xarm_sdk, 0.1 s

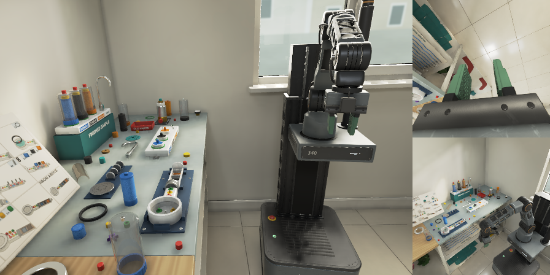R 506 -71 199, 1 0 -100, 17 99 0, 40. Base. Camera 1203 -328 427, -92 -16 -35, -16 99 -4
arm.set_servo_cartesian([506.4, -71.4, 199.1, 179.9, 0.4, 170.4])
arm.set_gripper_position(358)
base.move(0.0, 0.0, 0.0)

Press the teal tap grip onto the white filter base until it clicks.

arm.set_servo_cartesian([506.7, -71.4, 198.3, 179.9, 0.3, 170.6])
base.move(51.0, 0.0, -0.1)
